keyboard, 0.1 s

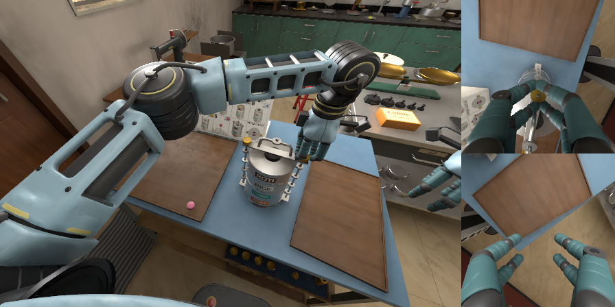R 441 350 197, 0 100 0, 85 0 53, 48, tips 19 -32 131, 19 32 131, -19 33 131, -19 -32 131. L 194 347 305, 0 100 0, -24 0 -97, 0, tips 19 3 130, 19 -8 132, -19 -3 130, -19 7 131. Base. Head 16 48. Camera 582, 0 75 67, 100 0 0

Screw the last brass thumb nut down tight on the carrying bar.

L> thumb 1 4 1 index 0 -5 2 middle 0 -5 2 ring 0 4 2
